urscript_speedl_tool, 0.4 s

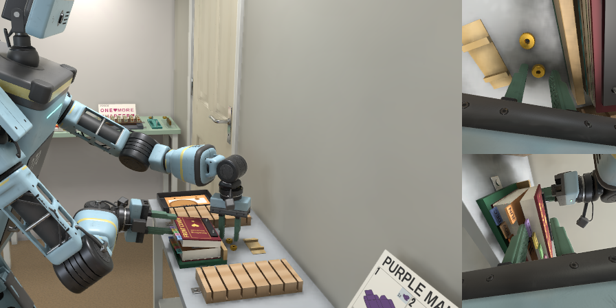R -147 588 1326, 95 18 27, 17 -98 6, 33. L 19 641 1378, 0 100 1, -97 0 26, 33. Base. Camera 665, 1 27 96, 100 -4 0

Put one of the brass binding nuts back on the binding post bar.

speedl(in_tool([-0.001, -0.002, -0.002, -0.01, 0.00, 0.00]), a=5) # right
rq_move(178) # right
speedl(in_tool([0.000, 0.000, 0.017, 0.00, 0.00, 0.00]), a=5) # left
rq_move(179) # left
set_base([0.000, 0.000, 0.000])
